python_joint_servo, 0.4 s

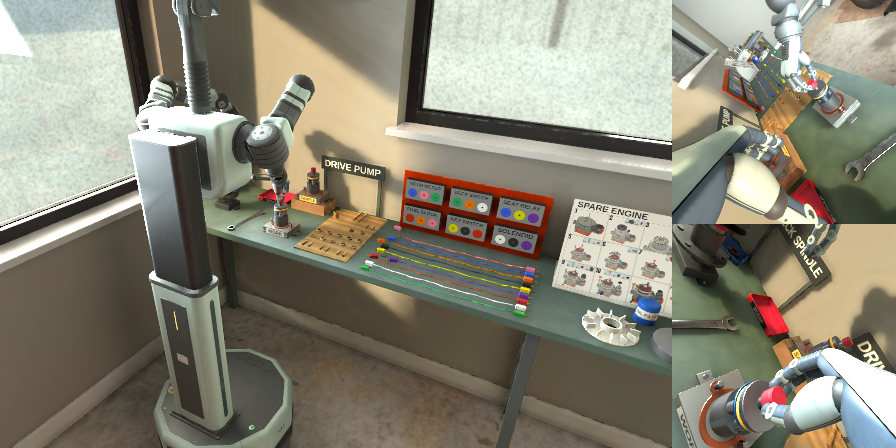R joints 117 -7 36 124 34 41 9, 403 -19 920, 2 0 -100, 94 33 2, 14, tips 13 26 105, 21 52 105, 6 53 105, -8 36 47. L joints 110 44 54 86 37 -40 -121, 517 196 1013, 1 0 -100, -5 100 0, 81, tips 13 10 103, 18 -89 104, 3 -89 105, -11 -90 102. Torso joints 820. Base. Camera -927 -934 1638, 79 40 -46, 46 -89 2
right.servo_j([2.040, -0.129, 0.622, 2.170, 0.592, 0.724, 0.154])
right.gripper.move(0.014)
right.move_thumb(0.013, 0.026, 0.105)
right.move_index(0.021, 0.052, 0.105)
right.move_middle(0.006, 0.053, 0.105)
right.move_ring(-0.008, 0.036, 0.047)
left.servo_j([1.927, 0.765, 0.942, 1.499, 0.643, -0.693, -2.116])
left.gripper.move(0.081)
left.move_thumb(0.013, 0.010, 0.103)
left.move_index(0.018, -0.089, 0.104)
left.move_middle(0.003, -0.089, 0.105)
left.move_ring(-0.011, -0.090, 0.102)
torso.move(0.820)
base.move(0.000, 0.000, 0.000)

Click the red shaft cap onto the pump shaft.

right.servo_j([2.008, -0.134, 0.605, 2.153, 0.578, 0.735, 0.140])
right.gripper.move(0.000)
right.move_thumb(0.016, 0.052, 0.094)
right.move_index(0.018, 0.039, 0.100)
right.move_middle(0.005, 0.041, 0.099)
left.servo_j([1.925, 0.759, 0.941, 1.488, 0.643, -0.699, -2.117])
torso.move(0.819)
